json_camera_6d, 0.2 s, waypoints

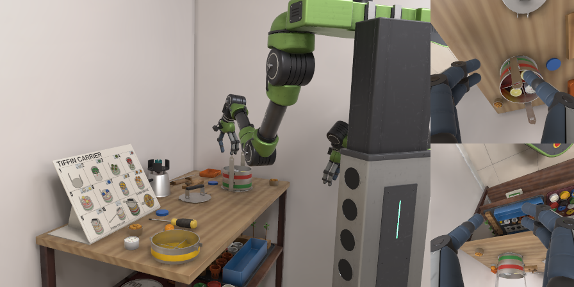R 495 152 1600, -16 92 36, -65 18 -74, 56, tips 0 -37 145, 12 36 146, -12 36 147. L 60 32 1770, 5 99 16, -61 -10 79, 62, tips 0 40 145, 12 -39 147, -12 -39 147. Base. Camera 1342, 2 -99 -15
{"right": {"position": [0.495, 0.152, 1.600], "rotation": [0.746, 0.350, -0.567, -0.647, 0.179, -0.741], "gripper": 0.056, "thumb": [0.000, -0.037, 0.145], "index": [0.012, 0.036, 0.146], "middle": [-0.012, 0.036, 0.147]}, "left": {"position": [0.060, 0.032, 1.770], "rotation": [-0.793, 0.139, -0.594, -0.608, -0.097, 0.788], "gripper": 0.062, "thumb": [0.000, 0.040, 0.145], "index": [0.012, -0.039, 0.147], "middle": [-0.012, -0.039, 0.147]}, "base": [0.000, 0.000, 0.000]}

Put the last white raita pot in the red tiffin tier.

{"right": {"position": [0.493, 0.154, 1.597], "rotation": [0.746, 0.353, -0.565, -0.645, 0.170, -0.745], "gripper": 0.056, "thumb": [0.000, -0.037, 0.145], "index": [0.012, 0.036, 0.147], "middle": [-0.012, 0.036, 0.147]}, "left": {"position": [0.023, 0.046, 1.708], "rotation": [-0.694, 0.128, -0.709, -0.719, -0.060, 0.693], "gripper": 0.063, "thumb": [0.000, 0.040, 0.146], "index": [0.012, -0.039, 0.147], "middle": [-0.012, -0.039, 0.147]}, "base": [0.000, 0.000, 0.000]}
